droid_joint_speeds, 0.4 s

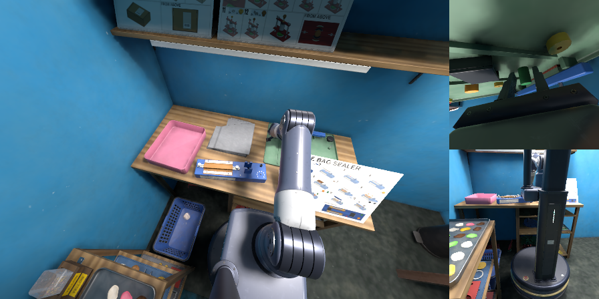R joints -3 82 54 -70 38 112, 723 -94 802, 43 -55 -72, 80 60 1, 36. Torso joints 591. Base. Head 14 56. Camera 11 171 1605, 54 14 -83, 24 -97 0

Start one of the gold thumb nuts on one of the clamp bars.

[0.04, -0.25, 0.11, 0.48, -0.08, -0.58, 0.67, 0.000, 0.000, 0.000, 0.000, 0.00, 0.00]
